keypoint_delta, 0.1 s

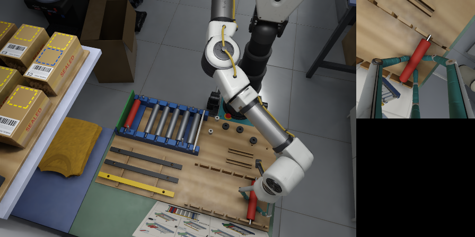R 263 960 201, 0 100 0, 96 0 -27, 43, tips 0 -28 199, 24 14 200, -24 14 200. Base. Camera 1765, -1 87 49, 100 2 0

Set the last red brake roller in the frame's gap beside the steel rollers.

R500500500506500498495500501t500504500i496498500m503498500
